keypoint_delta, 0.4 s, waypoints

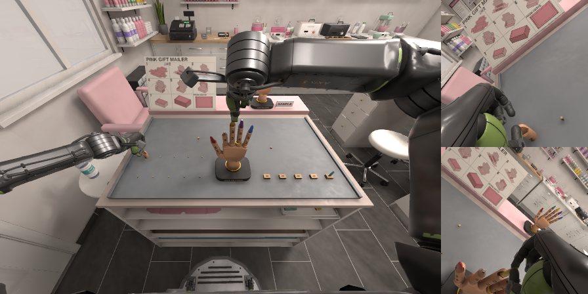R 41 259 378, 6 99 9, 2 -9 100, 0, tips 17 38 106, 19 51 108, 6 45 63, -10 43 56, -22 42 51. L -348 485 454, -1 98 21, 4 21 -98, 6, tips 18 -32 107, 18 -63 108, 6 -43 74, -10 -40 66, -21 -39 60. Base. Head -1 46. Camera 543, 0 72 70, 100 0 0

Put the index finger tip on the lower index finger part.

R500508500t503516491i505481484m500500500r500500500l501499500 L500522502498498505499501493t500497500i501509500m500500499r500500500l500500500 B500500500 E499500
